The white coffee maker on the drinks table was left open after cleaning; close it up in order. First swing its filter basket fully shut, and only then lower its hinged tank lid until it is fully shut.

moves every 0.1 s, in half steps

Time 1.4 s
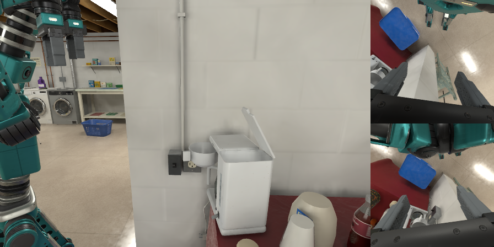C515 R401503408500600500434500575094e395483344 L390495462500600500434500575094e326471481

R500500500500500500460
R514510499499498496460e518506500
R535526501498494492460e542516497
R560542502497492486460e548522496
R578554502496490482460e539522492
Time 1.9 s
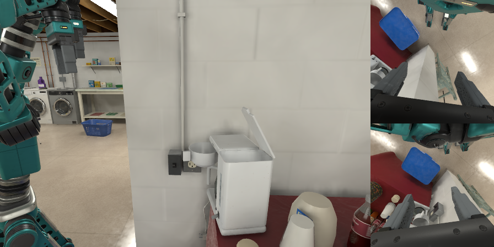C515 R408508408506600499431505572074e402486343 L390495462500600500434500575094e326471481

R586562502496488480460e530522489
R589566504495486478460
R591566503495486477460
R591564503495486477460
R589564504495486478462
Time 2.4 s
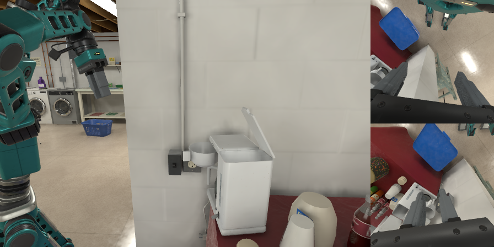C515 R435528409528596496425525561024e412494341 L390495462500600500434500575094e326471481

R589566506495486478500
R589568506495488477500
R587566506495488477500
R587566506495486478500
R585568507495486478500
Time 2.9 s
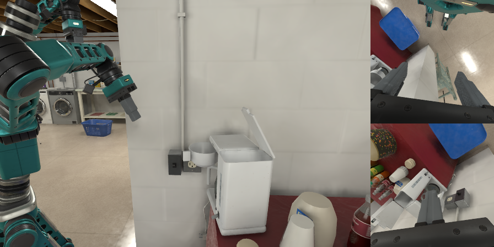C515 R457544411545589496425541551000e423504340 L390495462500600500434500575094e326471481

R585568507497486478500
R586568508497486478500
R584570509495488477500
R582570509495488477500
R580570512495486478500
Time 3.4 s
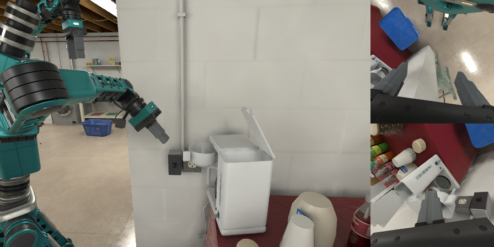C515 R483566413564576500430560539000e430513342 L390495462500600500434500575094e326471481

R581572514495486478500
R577574516495488478500
R572574520495488478500
R558566523498488482500
R539552522499490486500
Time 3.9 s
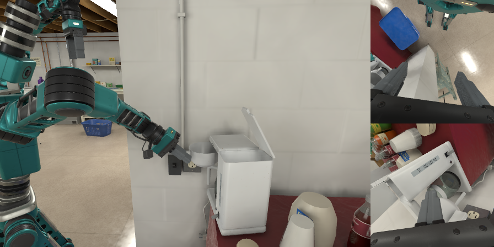C515 R500584418576565504437572529000e439516352 L390495462500600500434500575094e326471481

R521532514498494490500
R508512507
hold
hold
R504502501
R519512510
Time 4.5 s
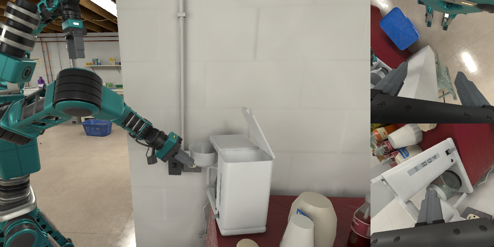C515 R503588420579562506439575527000e442517356 L390495462500600500434500575094e326471481

R531524520e518506537
R535528531e522508548
R534526536
R523516542
R512508547502498498500
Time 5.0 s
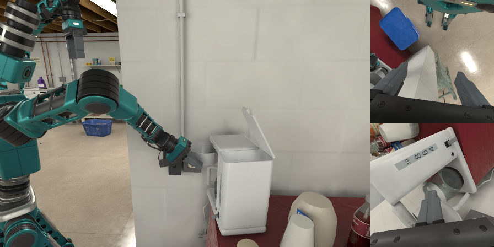C515 R512595428579562505439575527000e447517370 L390495462500600500434500575094e326471481

R509502553501494496500
R514498558501490496500
R524498556503488495500
R533498548503488493500
R542496536501490494500e507516525
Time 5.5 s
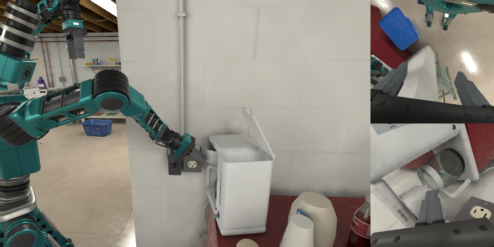C515 R517595443581558513441577523000e450518382 L390495462500600500434500575094e326471481

R547496527501490496500
R542498516503492495500
R532498506501494496500
R525498501500496498500
R518498498502496498500
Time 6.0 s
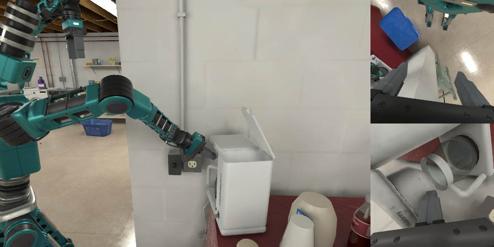C515 R528594447581555519442579519000e451522386 L390495462500600500434500575094e326471481

R508500498
R508500498
hold
hold
R484492491
R459480482
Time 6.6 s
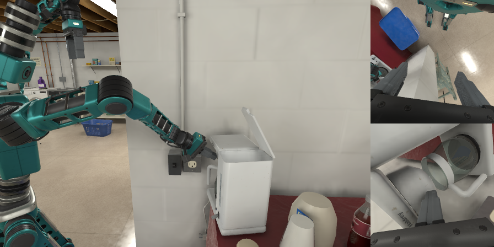C515 R526593446582554520443580519000e451521383 L390495462500600500434500575094e326471481

R445456471501504496500
R447430462501508494500
R464412456502508491500e473468430
R486404454502508491500e471476430
R505402454502510491500e472478443
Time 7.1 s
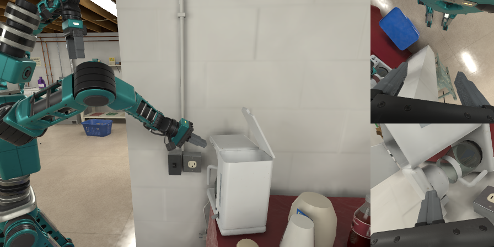C515 R516574436586548517449583524000e444513366 L390495462500600500434500575094e326471481

R515400456502510489500
R525400456504510489500
R534402456504508489500
R540404457502508489500
R544408458502510491500e478470494
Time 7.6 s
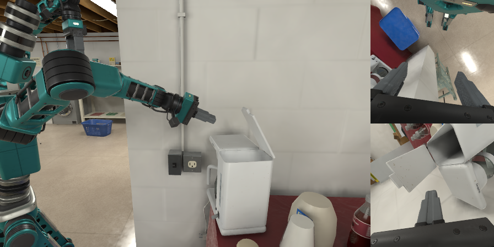C515 R523546424591539511459586530000e437507356 L390495462500600500434500575094e326471481

R553412460502510489500e478458513
R564418464504508489500e485460526
R577436469504508489500
R585458478502508489500
R577486488501506494500
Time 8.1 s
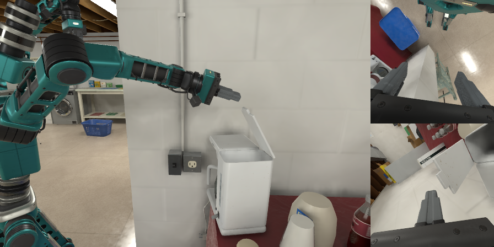C515 R542527414595530504471589535000e436500364 L390495462500600500434500575094e326471481

R558504496503504493500
R531508500
hold
hold
hold
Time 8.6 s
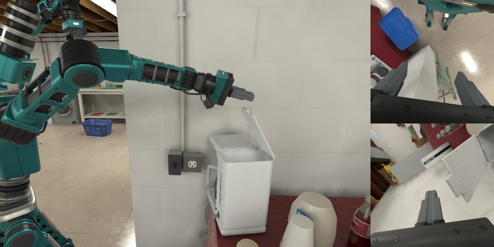C515 R550527414596527503474589537000e439502369 L390495462500600500434500575094e326471481

R504518501
R502534500
R489538498498502502500
R471536498499500504500
R456538497497498507500
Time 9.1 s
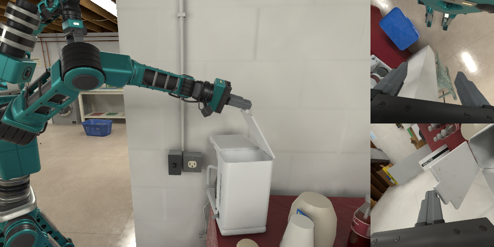C515 R548535414596529502473589536000e439504367 L390495462500600500434500575094e326471481

R448548495496498511500e490506461
R446556495497500513500e492510463
R448562495496500511500
R454564495496498511500
R460568496497498513500
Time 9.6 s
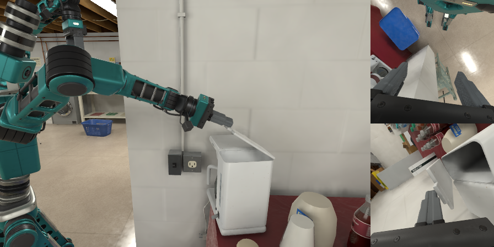C515 R534549413593537502464587533000e437506358 L390495462500600500434500575094e326471481

R469568496496498511500
R475568497496498511500
R481564498496498511500
R487556499496498509500
R494544499497500507500e509514504
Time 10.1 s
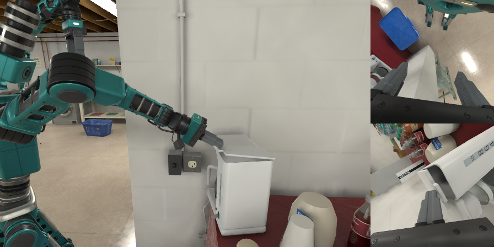C515 R527567412588547502455584529000e439510357 L390495462500600500434500575094e326471481

R498532500499500504500e509514502
R500522500
R500516500498500502500
R500510500
hold
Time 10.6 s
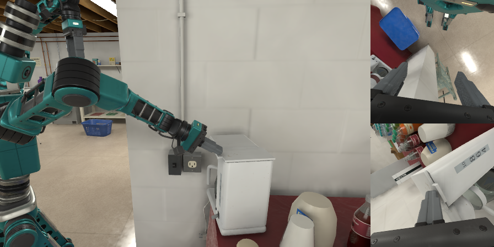C515 R527573412587549501452584528000e441512358 L390495462500600500434500575094e326471481

hold
R496480501
R492452500500500498540
R485426499499502494540
R477416499497504495540
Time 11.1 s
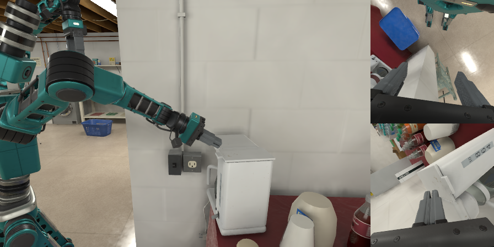C515 R525566412588548501453584527003e437508356 L390495462500600500434500575094e326471481

R473416498497504495540e470468484
R469420496497504495540e470474482
R469432496497502495540
R473446498497502496540
R485472499500502498540
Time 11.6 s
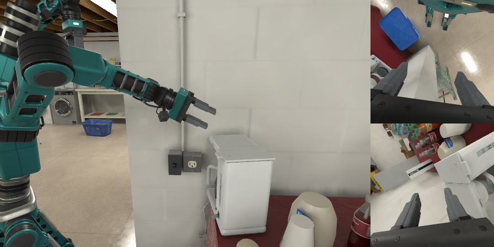C515 R517544411590543497459587526052e429500352 L390495462500600500434500575094e326471481

R496492501500500498540
R502502500500500500533
hold
R500500500
hold
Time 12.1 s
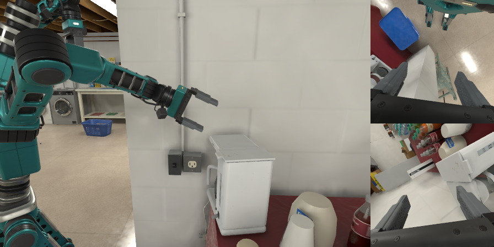C515 R516543411590543497459587526094e429500352 L390495462500600500434500575094e326471481

hold
hold
hold
hold
hold
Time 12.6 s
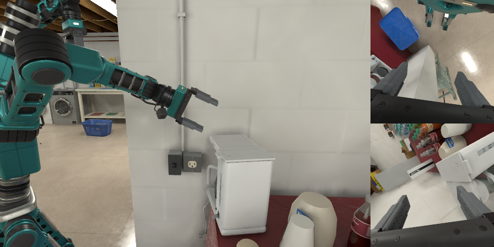C515 R516543411590543497459587526094e429500352 L390495462500600500434500575094e326471481

hold
hold
hold
hold
hold
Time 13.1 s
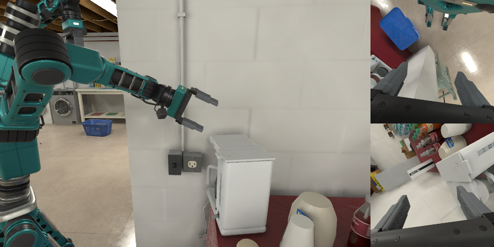C515 R516543411590543497459587526094e429500352 L390495462500600500434500575094e326471481

done
